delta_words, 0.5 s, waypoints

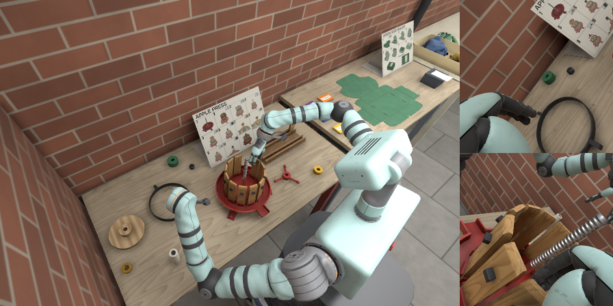R 148 911 724, 0 100 -2, -65 -2 -76, 22, tips 12 22 105, 17 56 106, 4 56 106. L -151 849 467, 0 100 0, 43 0 -90, 81, tips 13 10 103, 18 -89 104, 3 -90 105. Base. Camera 1092, 2 76 65, 100 -3 0

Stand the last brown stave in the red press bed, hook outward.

R up 13 open 3t500499500i500502500m500502500 L right 0 B500500500
